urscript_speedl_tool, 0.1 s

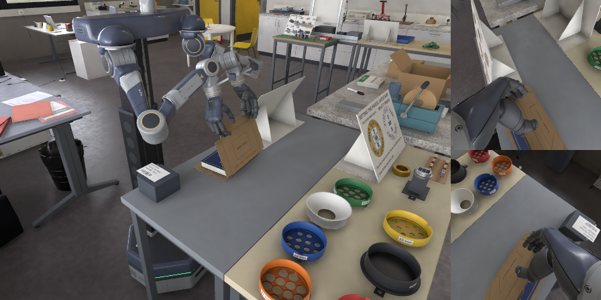R 22 505 1050, 53 79 29, -33 51 -79, 45, tips 15 17 124, 21 76 125, 4 77 125, -12 78 122, -28 79 110. L 104 504 1171, 1 85 -52, -63 -40 -67, 60, tips 15 -9 125, 21 -85 125, 4 -85 125, -12 -85 122, -28 -88 109. Base. Camera 730, 0 50 86, 100 -1 0

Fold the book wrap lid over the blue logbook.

speedl(in_tool([-0.181, 0.012, 0.031, 0.01, -0.22, 0.16]), a=5) # right
rq_move(137) # right
set_thumb([0.000, 0.000, 0.000]) # right
set_index([0.000, 0.000, 0.000]) # right
set_middle([0.000, 0.000, 0.000]) # right
set_ring([0.000, 0.000, 0.000]) # right
set_little([0.000, 0.000, 0.000]) # right
speedl(in_tool([-0.179, -0.012, 0.028, -0.04, -0.31, -0.17]), a=5) # left
rq_move(95) # left
set_thumb([0.000, 0.000, 0.000]) # left
set_index([0.000, 0.000, 0.000]) # left
set_middle([0.000, 0.000, 0.000]) # left
set_ring([0.000, 0.000, 0.000]) # left
set_little([0.000, 0.000, 0.000]) # left
set_base([0.000, 0.000, 0.00])
